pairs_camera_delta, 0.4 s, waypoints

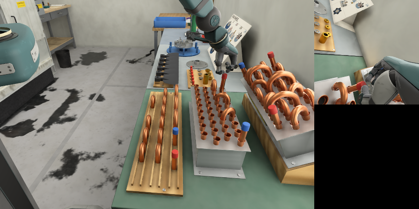R 261 -115 774, 7 90 44, 86 -27 42, 4, tips 17 33 106, 18 61 108, 6 43 74. Base. Camera 468, -1 -85 -53

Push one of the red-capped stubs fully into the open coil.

position x=+3 y=-1 z=+0 rotation rx=+0.1 ry=-0.1 rz=+0.0 grip=-4 thumb thumb_x=+0 thumb_y=+4 thumb_z=+0 index index_x=+1 index_y=-7 index_z=+0 middle middle_x=+0 middle_y=+0 middle_z=+0 | base forward=+0 left=+0 turn_left=+0.0
